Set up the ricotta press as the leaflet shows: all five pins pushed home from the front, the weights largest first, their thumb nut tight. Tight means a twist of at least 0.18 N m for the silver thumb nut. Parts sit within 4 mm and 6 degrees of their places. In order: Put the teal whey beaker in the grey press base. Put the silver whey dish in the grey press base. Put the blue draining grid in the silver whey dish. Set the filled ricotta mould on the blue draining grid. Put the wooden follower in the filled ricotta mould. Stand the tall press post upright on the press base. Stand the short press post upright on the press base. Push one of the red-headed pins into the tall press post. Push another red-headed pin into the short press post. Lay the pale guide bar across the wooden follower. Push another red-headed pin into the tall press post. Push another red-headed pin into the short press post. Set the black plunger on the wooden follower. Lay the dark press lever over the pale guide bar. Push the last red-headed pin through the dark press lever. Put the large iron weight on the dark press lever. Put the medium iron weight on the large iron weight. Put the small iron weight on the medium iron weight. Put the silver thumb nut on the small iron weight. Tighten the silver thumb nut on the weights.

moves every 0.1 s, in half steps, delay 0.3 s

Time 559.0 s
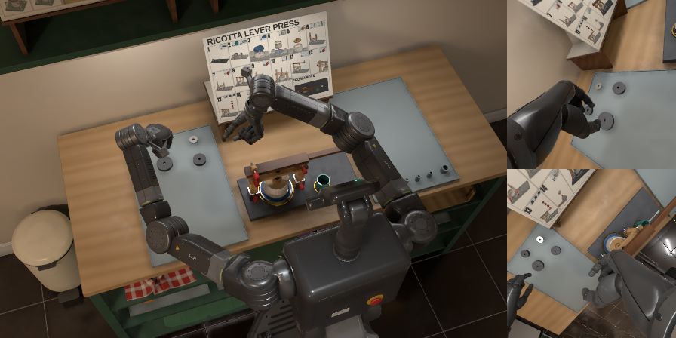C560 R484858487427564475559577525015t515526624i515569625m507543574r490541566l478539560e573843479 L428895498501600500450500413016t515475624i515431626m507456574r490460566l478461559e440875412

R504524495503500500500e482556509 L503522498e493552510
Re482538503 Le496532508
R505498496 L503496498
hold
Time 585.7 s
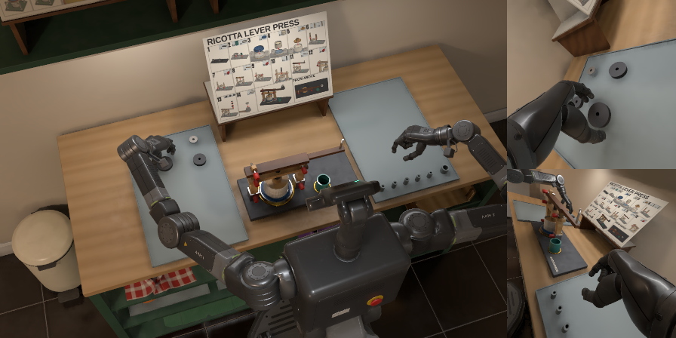C560 R621893495465593488418475551015t515526624i515569625m507543574r490541566l478539560e691853420 L423920505500600500450500413071t515496625i523410625m506411625r490460566l479461560e446880419

hold
hold
Lt500497500i500505500m500505500
hold
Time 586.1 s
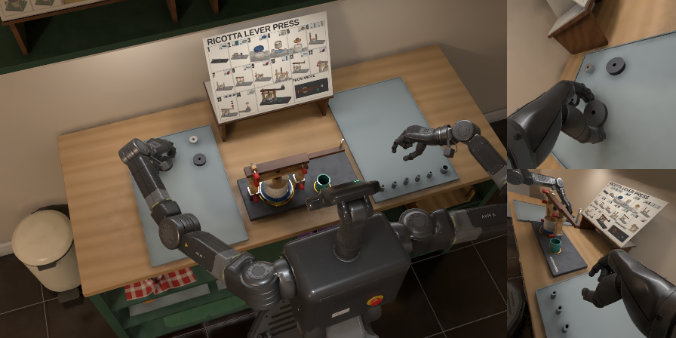C560 R621893495465593488418475551015t515526624i515569625m507543574r490541566l478539560e691853420 L423925505499600500450500413071t515496625i523410625m506411625r490460566l479461560e447882419

Lt500497500i500505500m500505500
Lt500497500i500505500m500505500
Lt500497500i500505500m500505500
Lt500497500i500505500m500505500
Lt500497500i501500500m500505500
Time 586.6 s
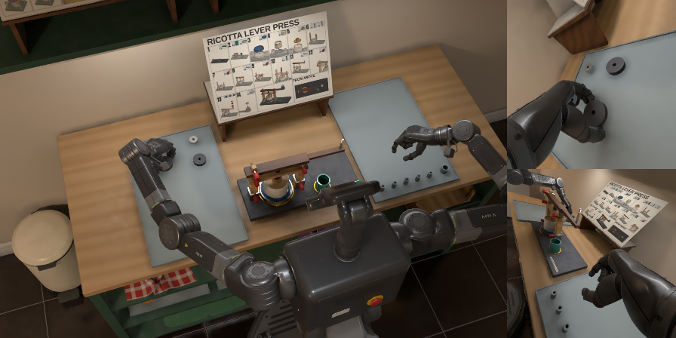C560 R621893495465593488418475551015t515526624i515569625m507543574r490541566l478539560e691853420 L423925505499600500450500413064t515494625i523415625m506415625r490460566l479461560e447882419

Lt500496500i500499500m500505500
Lt500496500m501500500
Lt500496500i500499500
Lt500496500i500503500m500503500
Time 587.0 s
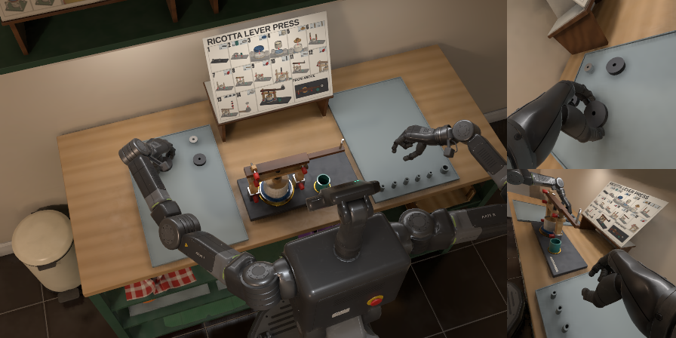C560 R621893495465593488418475551015t515526624i515569625m507543574r490541566l478539560e691853420 L423925505499600500450500413055t515490625i523420625m506421625r490460566l479461560e447882419

Lt501487498i500508499m499509498r500500497l500500498
Lt502477496i499512499m499514497l501500497
Lt502475495i499511498m500514496r500500497
L500492497t501474495i499513498m500516496r500500497l501499497
L500484497i499514498r500500497
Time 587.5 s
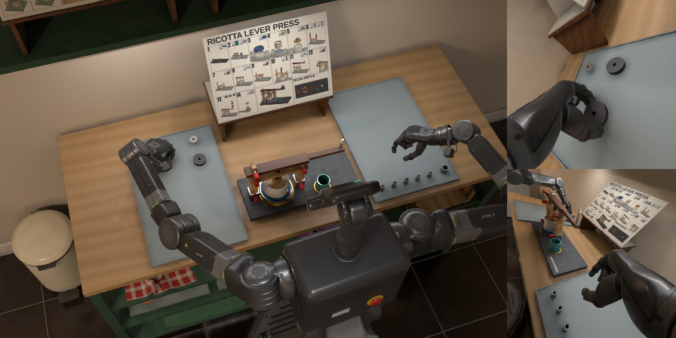C560 R621893495465593488418475551015t515526624i515569625m507543574r490541566l478539560e691853420 L423925505499600500450500413050t515487625i524421625m506422625r490460566l479461559e447882419

L504464499i499513498r500500497l500500498
L511442502500502500500t502473494r500500497l500500498
L528422504500506500500
L548418504500510500500r500499497l500499498
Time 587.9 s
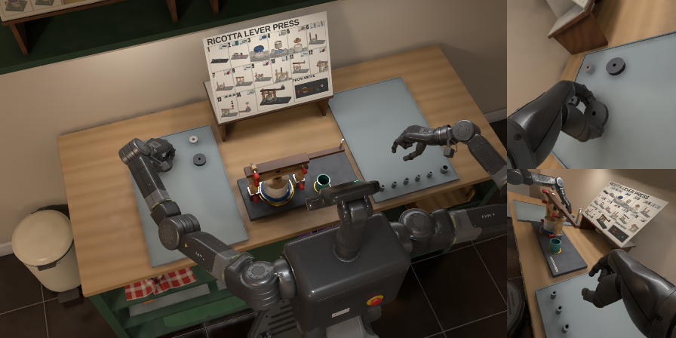C560 R621893495465593488418475551015t515526624i515569625m507543574r490541566l478539560e691853420 L423925504499600500450500413048t515486624i524422625m506424625r490460562l479460556e447882419

L568418507500514500500
R500498497 L580422510500518500500
L590424513499520498500r499499499l500499499
L592426514499520498500
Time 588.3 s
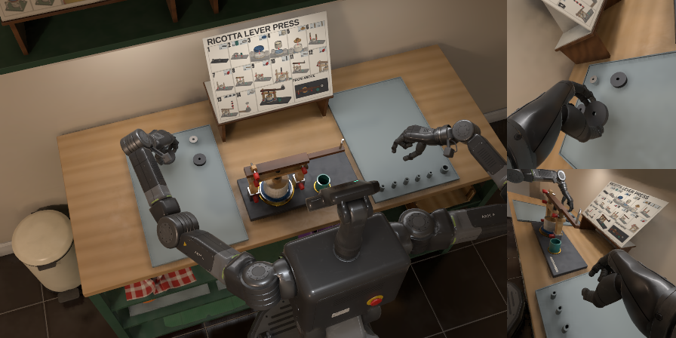C560 R621893495465593488418475551015t515526624i515569625m507543574r490541566l478539560e691853420 L429911505499600500447500415048t515486624i524423625m506424625r490460558l479460553e446879419

L591426512500520500500
L591426512500520500500r500499499l500499499
L591426512500520500500
L593428511499520498500
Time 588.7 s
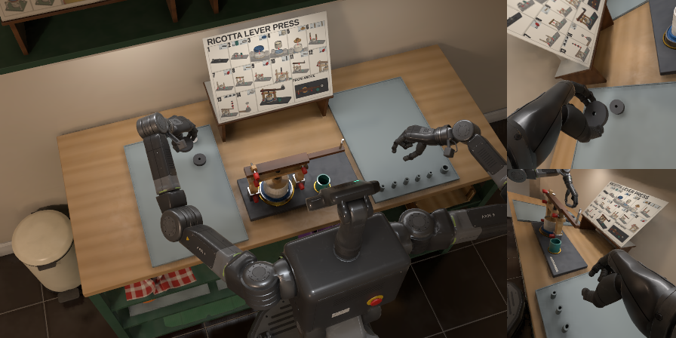C560 R621893495465593488418475551015t515526624i515569625m507543574r490541566l478539560e691853420 L446896508499600500436499423048t515486624i524423625m506424625r490459557l478459552e449877424

L595430507499520498500
L598434504500520500500
L598438502500520500500e537466530
L600442498500520500500e532462526
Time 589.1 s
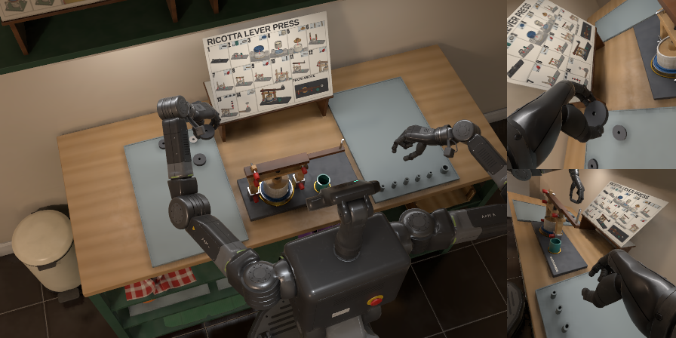C560 R621893495465593488418475551015t515526624i515569625m507543574r490541566l478539560e691853420 L465882511499600500426499432048t515486624i524423625m506424625r490458556l478458551e455871431

L602446494500520500500e524456519
L604454490499522498500e520454513
L608458484499522498500e518452511
L608466482499522498500e520456510
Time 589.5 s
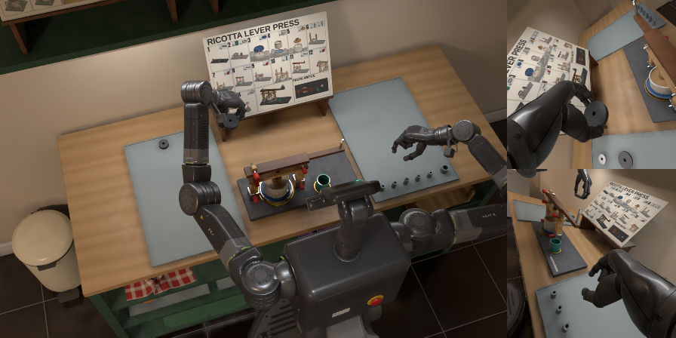C560 R621893495465593488418475551015t515526624i515569625m507543574r490541566l478539560e691852420 L482871512498600500418498442048t515486624i524423625m506424625r490458556l478458551e462864438

L611470478500520500500e526464511
L611476475500520500500e536476515
L610480470500522500500e546488518
L609486469500522497500e550494520
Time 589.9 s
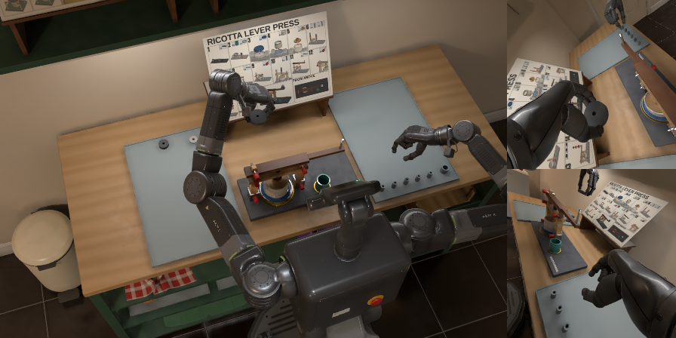C560 R621893495465593488418475551015t515526624i515569625m507543574r490541566l478539560e691852420 L507862510498600499410498457048t515486624i524423625m506424625r490458556l478458551e466854441

L612488466499522498500
L611488465499520498500
L611488465500520500500e552476513
L611488465500520500500e549456509
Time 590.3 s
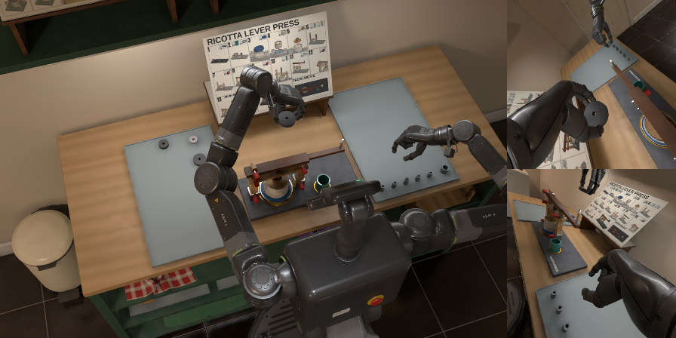C560 R621893495465593488418475551015t515526624i515569625m507543574r490541566l478539560e691852420 L530859505498600499404498471048t515486624i524423625m506424625r490458556l478458551e475850444

L607492466500520500500e544446502
L598500467499518498500e547448503
L580514473500516497500e534464499
L553528481502510499500e520484500
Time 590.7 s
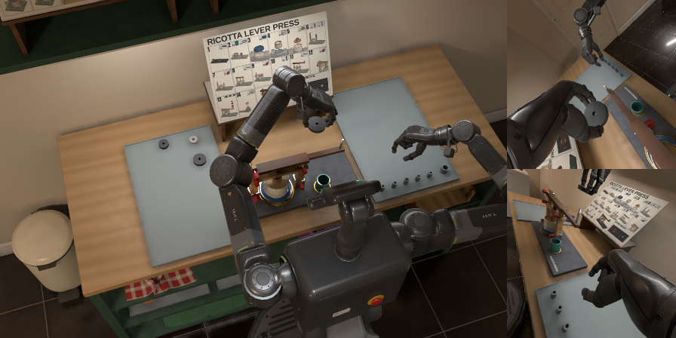C560 R621893495465593488418475551015t515526624i515569625m507543574r490541566l478539560e691853420 L553857499497600499401497485048t515486624i524423625m506424625r490458556l478458551e485846448

L526532488502506499500e508492501
L508528494
L499514498
hold
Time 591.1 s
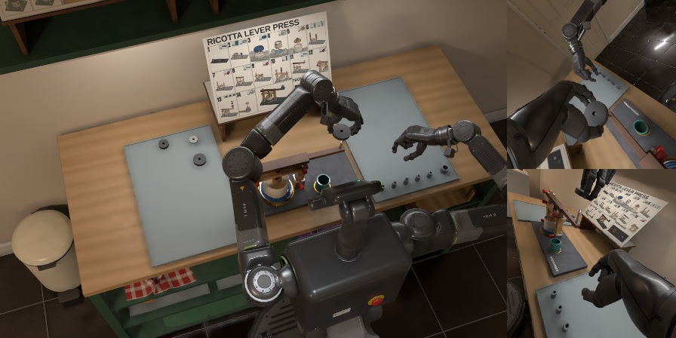C560 R622893494464593488418475551015t515526624i515569625m507543574r490541566l478539560e691853420 L570860494497600499400497496048t515486624i524423625m506424625r490458556l478458551e492838448

L499500498e502494499
hold
hold
hold
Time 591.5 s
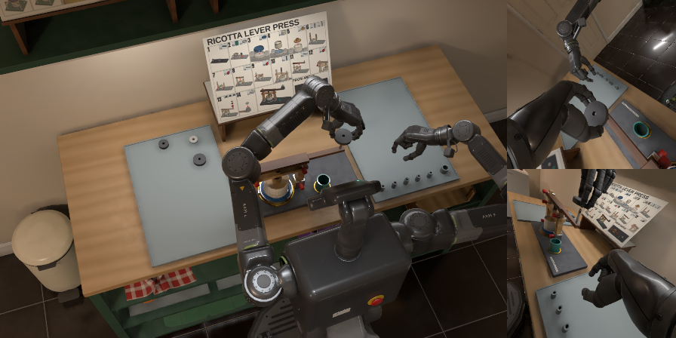C560 R621893495465593488418475551015t515526624i515569625m507543574r490541566l478539560e691852420 L571865494498600499400498497048t515486624i524423625m506424625r490458556l478458551e491839448

L499498498
L499502498e506494501
L499506498e502492499
L499508498501500502500e499488496
L498510497e500488497
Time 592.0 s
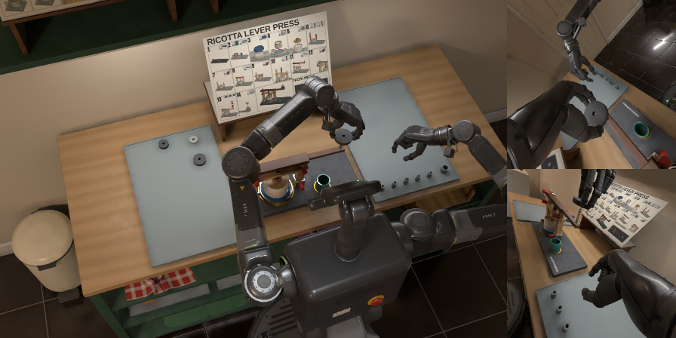C560 R621893495465593488418475551015t515526624i515569625m507543574r490541566l478539560e691852420 L571865494498600500400498497048t515486624i524423625m506424625r490458556l478458551e491838448

L498508497e502490499
L498508497e499496498
L499508498e500492497
L499508498e500492497
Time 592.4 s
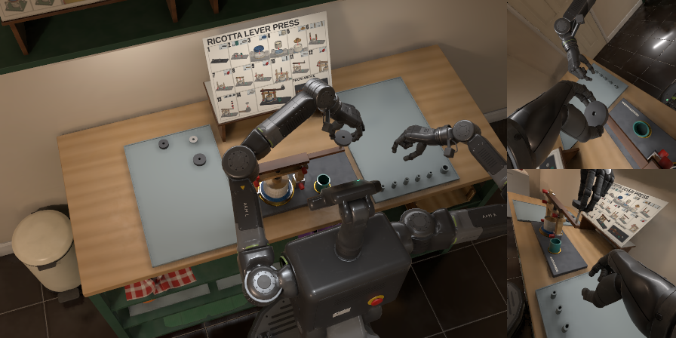C560 R621893495464593488418475551015t515526624i515569625m507543574r490541566l478539560e691852420 L571867494497600500400497497048t515486624i524423625m506424625r490458556l478458551e491836447

L498508497e498496497
L499510496e498496497
L500508497e503490498
L499506498
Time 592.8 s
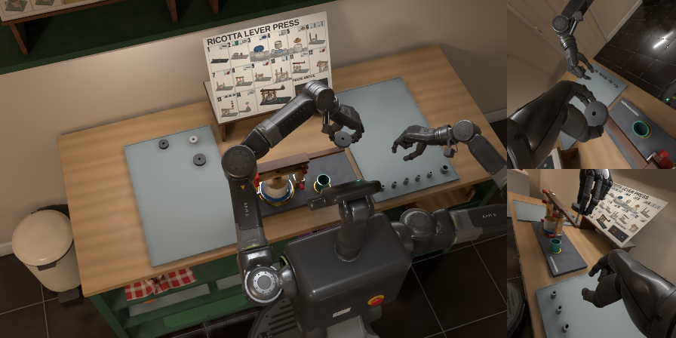C560 R621893495465593488418475551015t515526624i515569625m507543574r490541566l478539560e691852420 L571869494497600500400497497048t515486624i524423625m506424625r490458556l478458551e490835447

L498508497
L498510497
L498508497
L499508498
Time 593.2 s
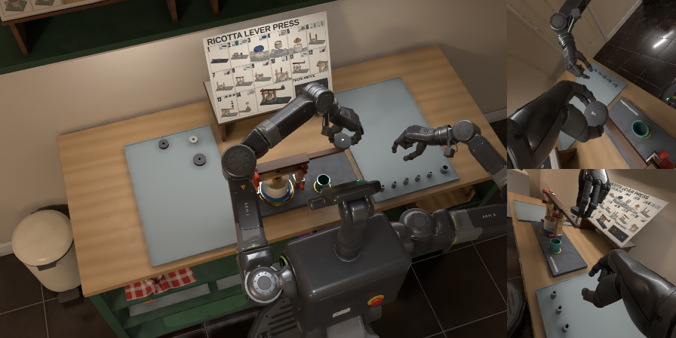C560 R621893495465593488418475551015t515526624i515569625m507543574r490541566l478539560e691853420 L571872494497600500400497497048t515486624i524423625m506424625r490458556l478458551e490834446

L499508498
L498508497
L498508497
L498510497
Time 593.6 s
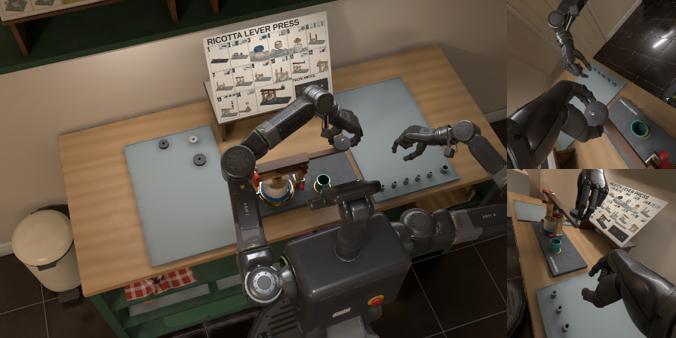C560 R621893495465593488418475551015t515526624i515569625m507543574r490541566l478539560e691853420 L571874494497600500400497497048t515486624i524423625m506424625r490458556l478458551e489835447

L499510498
L499508498
L498506497
L498506497
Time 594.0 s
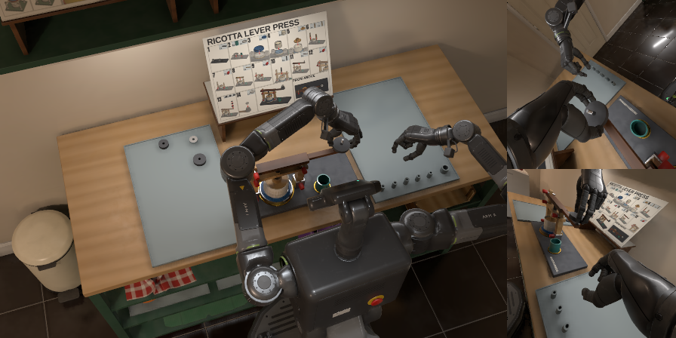C560 R621893495465593488418475551015t515526624i515569625m507543574r490541566l478539560e691853420 L571877494497600500400497497048t515486624i524423625m506424625r490458556l478458551e488837447

L498506497
hold
hold
L499496498
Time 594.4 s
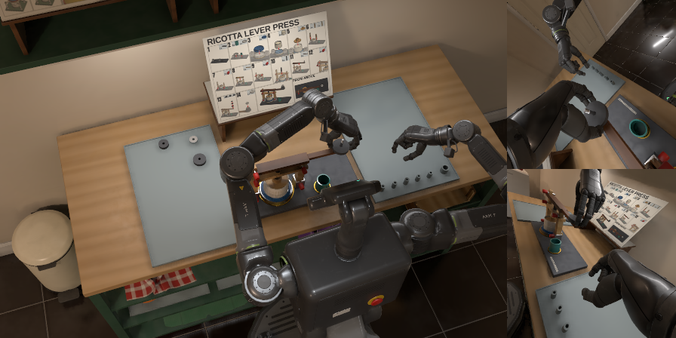C560 R621893495465593488418475551015t515526624i515569625m507543574r490541566l478539560e691853420 L571879494497600500400497497048t515486624i524423625m506424625r490458556l478458551e488838447

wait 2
R485496494 Lt500486498i499506499m500508498
R470496487 Lt500501500i500501500m500501500
R448498481 Li500499500m500499500
R436498478 Lt500501500i500498500m500498500
